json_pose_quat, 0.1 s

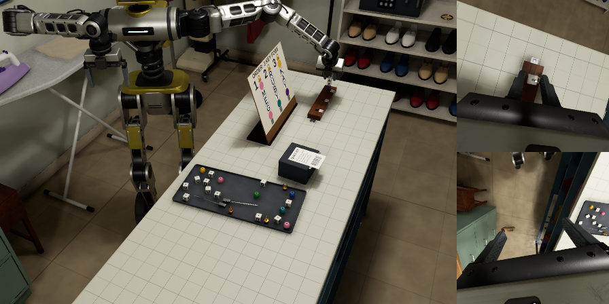R 357 -68 332, 0 0 -100, 0 100 0, 110. L -51 775 94, -44 17 -88, 35 94 0, 31. Base. Camera 1669 393 1113, -77 -4 -64, -2 100 -4
{"right": {"position": [0.357, -0.068, 0.332], "rotation": [0.000, 0.000, 1.000, 0.000], "gripper": 0.110}, "left": {"position": [-0.051, 0.775, 0.094], "rotation": [0.238, -0.175, -0.954, -0.044], "gripper": 0.031}, "base": [0.000, 0.000, 0.000]}

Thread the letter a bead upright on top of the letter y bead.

{"left": {"rotation": [0.237, -0.175, -0.955, -0.043], "gripper": 0.033}}
